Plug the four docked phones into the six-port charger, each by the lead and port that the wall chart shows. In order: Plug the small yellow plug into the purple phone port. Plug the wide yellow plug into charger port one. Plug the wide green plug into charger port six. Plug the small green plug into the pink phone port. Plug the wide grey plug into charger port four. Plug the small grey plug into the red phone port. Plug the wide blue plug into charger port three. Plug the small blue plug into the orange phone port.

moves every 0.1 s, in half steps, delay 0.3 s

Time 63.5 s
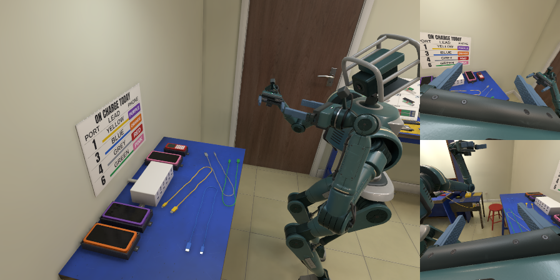C530 R583622548479507403403484520110e647672596 L570577444428508569569504572110e600644387

hold
B504501500
B515504499
B529508498
B542511498
B551513498
B556514497
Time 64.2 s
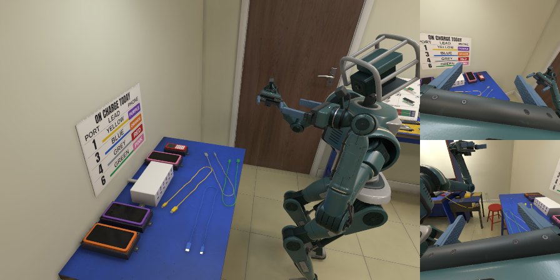C530 R579622548479507403403484520110e644672596 L567576444428507569569505572110e598644387

B556515497
B552514497
B544512498
B533508498
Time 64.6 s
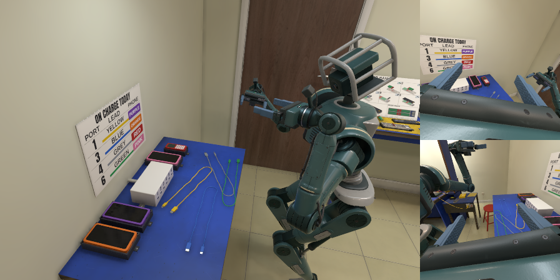C530 R556622548478507403404484521110e623672596 L542577445429508570570504571110e575644387

B519505499
hold
hold
hold
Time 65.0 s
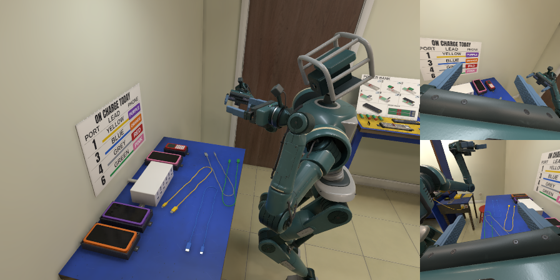C530 R537623549477507403404484521110e603672595 L523577445429508570571504571110e554644387

hold
hold
hold
R503500503502502498500 L494508501500496498460
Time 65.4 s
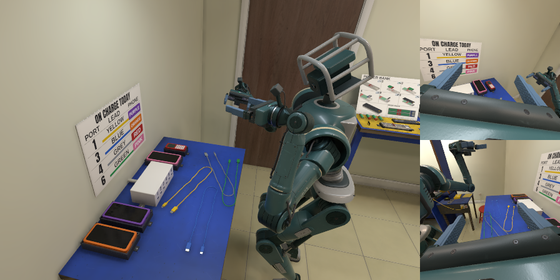C530 R538622549477507403404484521110e602672595 L524577445429508570571505571110e553644387

R507500506505506495500 L486518499501492494460
R513500513510512490500 L476532499501486486460
R518500519516518485500 L464544498500478482460
R524500522520522482500 L455556498501474478460
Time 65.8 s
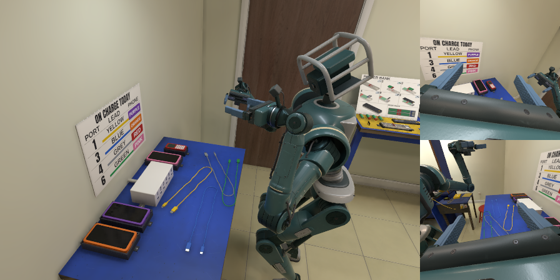C530 R538622549476508403404485522110e602672596 L522578445428508569569503572103e553645387

R525500524523524481500 L451562497501472476460
R525502526523524481500 L451564497501472476460
R527502527521524480500 L453566498501470476460
R527504527521524480500 L453566498504470474463e500502502
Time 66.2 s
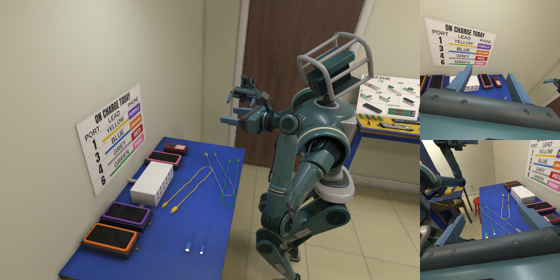C530 R542622553465524410406492535110e608669603 L514588445420519556556493583070e555647386

R527506527521522480500 L454566496504472474500
R529506527523522481500 L454568496501472476500
R529506527523524481500 L454570496501470476500
R529508527521524480500 L456568496501470476500
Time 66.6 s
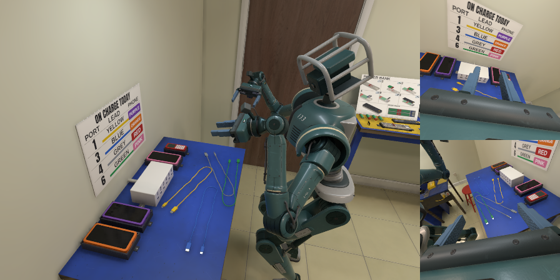C530 R547623558455541421413499549110e616660612 L505601445414532540537485592041e557648385

R528510529521524480500 L455570498502472474500e483492511
R530510529523524481500 L455572498502472474500e484488509
R531510528521522480500 L458572497501470476500e484486509
R529510525519522482500 L460572497501470476500e482484508
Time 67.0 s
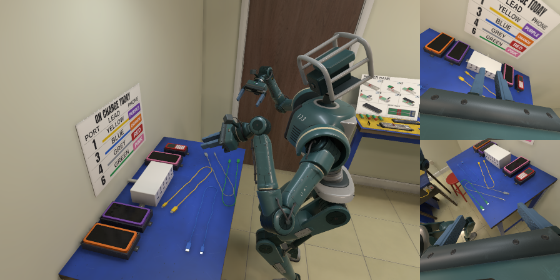C530 R554625564450562440424502566110e623650619 L494618444416550519509478597022e555648387

R527510525518520484500 L459572499504472474500e479480512
R520506519515514487500 L459574499504472474500e478482515
R512504511508508492500 L459574499501472476500e475484519
L460576497501472476500e474484523
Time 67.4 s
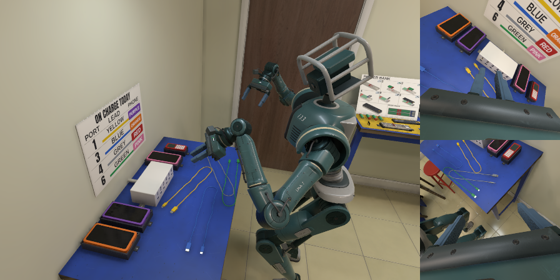C530 R561627570451577460438501578110e629640624 L484634443424565502483478596022e552645389

L460574497503470476500e473488527
L461574499503470476500e471494537
L461576501502472474500e471494538
L461576501502472474500e469496546
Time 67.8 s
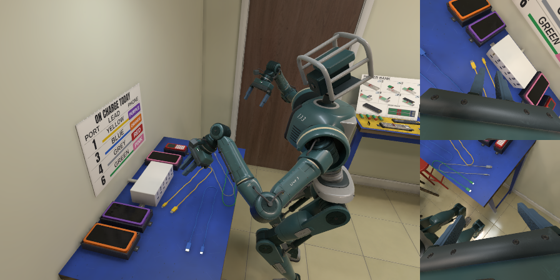C530 R563628572453582467442500581110e631635625 L475651443439579488459482589022e546642393

L461576499503472476500e471508555
L465574502503474478500
L469568501502476480500
L477548503501484486500
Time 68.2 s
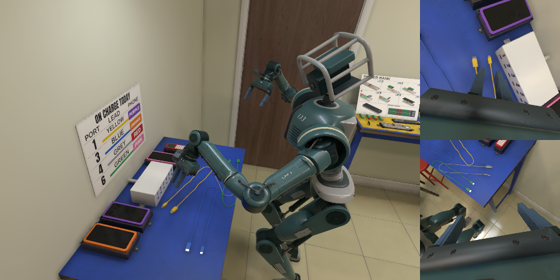C530 R563628572453582466442500581110e631635625 L467667443460589477437491577022e540640402

L487530503502490492500
L494514501
hold
hold
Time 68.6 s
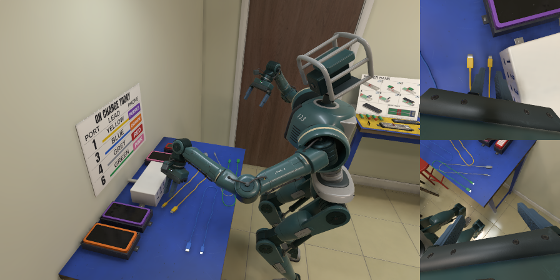C530 R563628572453582466442500581110e631635625 L461680443476593473425500567022e535642414

hold
hold
L494508490500500500497
L488516481
L486526478498498500500
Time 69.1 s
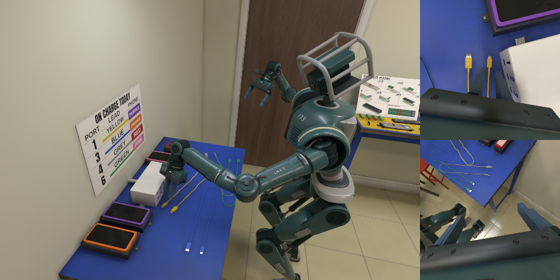C530 R563628572453582466442500581110e631635625 L460681443476593473425500566022e534642416

L489534483
L494534492
L498526498
L500512500
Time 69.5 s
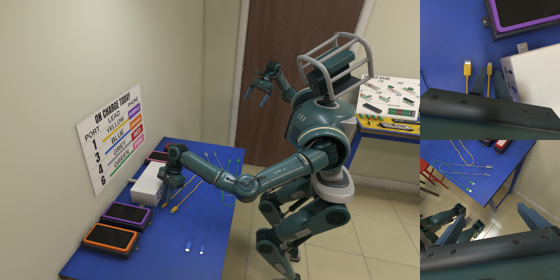C530 R563628572453582466442500581110e631635625 L458685440477593472424500565019e534643416

L500504500
L500502500500500500481
hold
R500500500
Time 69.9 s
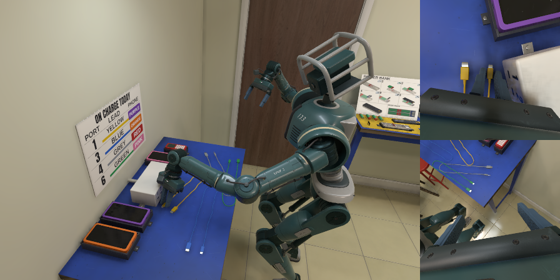C530 R563628572453582466442500581110e631635625 L458690439477593472424500565019e535644416

hold
hold
hold
L504488501502502500500
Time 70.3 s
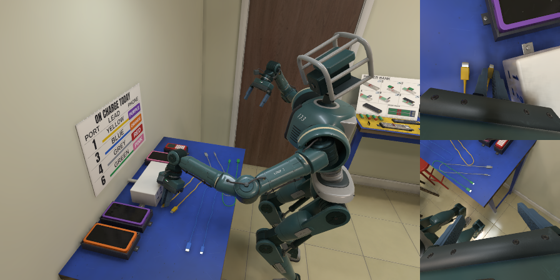C530 R563628572453582466442500581110e631635625 L458690439477593472424501565011e535644416

L509474498502506500500
L516458483500516500500
L524450468500526500500
L527462453500532500500
L525480444500536500500
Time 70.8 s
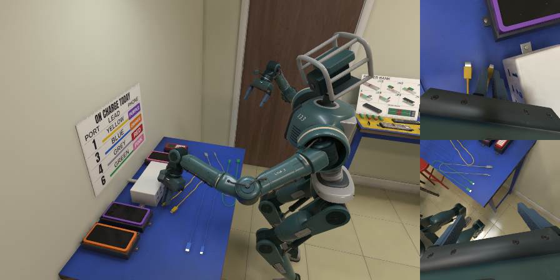C530 R563628572453582466442500581110e631635625 L459686439476593474427500568011e535644414

L522490441498538500500
L522490441500540500500
L519490443500540498500
L515494444500538500500
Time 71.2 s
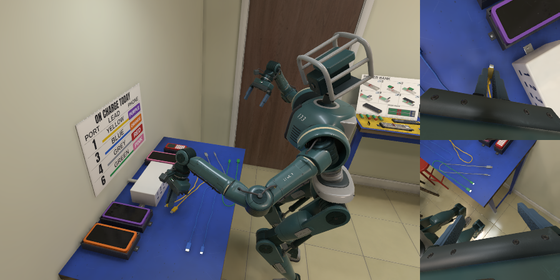C530 R563628572453582466442500581110e631635625 L464679430470593479443500582011e542642400

L508496446500538500500
L505498450500538500500
L503500451500538500500
L500502453500540500500
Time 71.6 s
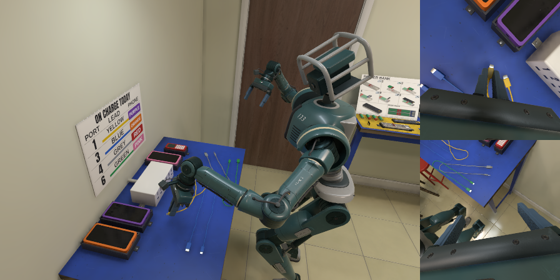C530 R563628572453582466442500581110e631635625 L468677415465593490473500596011e551638386

L498504454500540500500
L497506458498538500500
L492506472498536502500
L489510495500532502500
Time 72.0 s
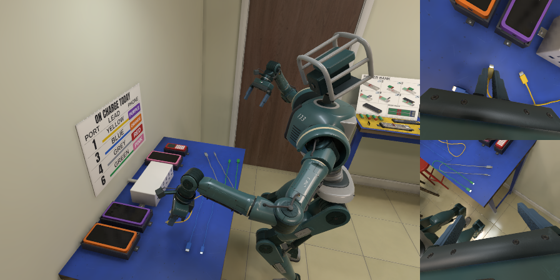C530 R563628572453582466442500581110e631635625 L468677405465593501503500600011e557635379

L482516533500514500500
L475518564500498500500
L473514557
L477512530
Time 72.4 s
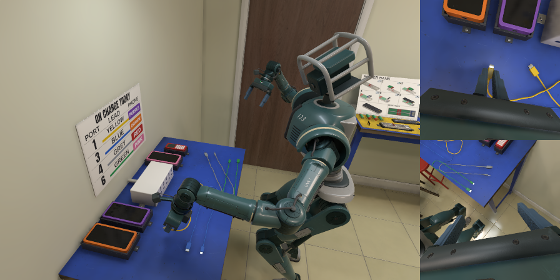C530 R563628572453582466442500581110e631635625 L466680401465593509527500596011e559635378

L486506509
L495502503
hold
hold
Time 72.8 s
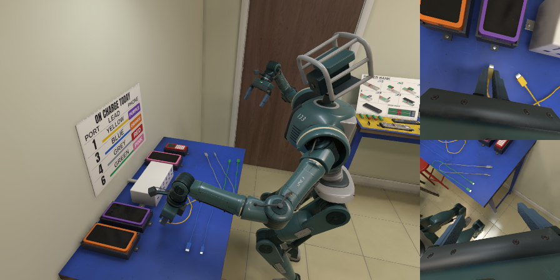C530 R563628572453582466442500581110e631635625 L461683411465593509525500597011e552638385

L489502504
L476502507500498500500
L463502508
L459502509
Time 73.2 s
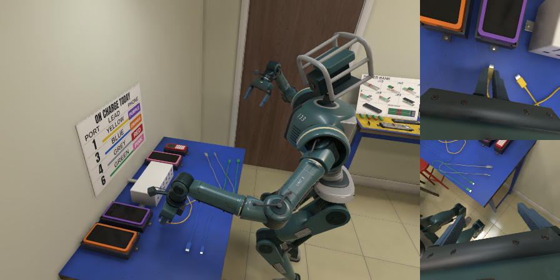C530 R563628572453582466442500581110e631635625 L461683411465593509525500597011e552638385

L460500511
L463500510498500502500
L472500508
L478500505
